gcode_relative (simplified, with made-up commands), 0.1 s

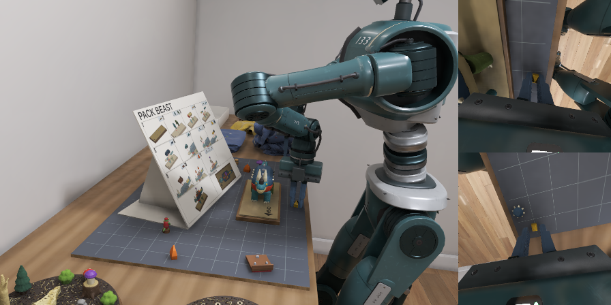R 252 -364 49, 0 2 -100, 100 0 0, 22. L 227 12 21, 0 0 -100, -99 16 0, 12. Base. Camera 281 1112 461, 12 -95 -28, -99 -15 7

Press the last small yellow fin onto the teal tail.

T2 G91 G1 X0.0 Y0.0 Z0.0 A0.0 B0.0 C0.0 S0.0
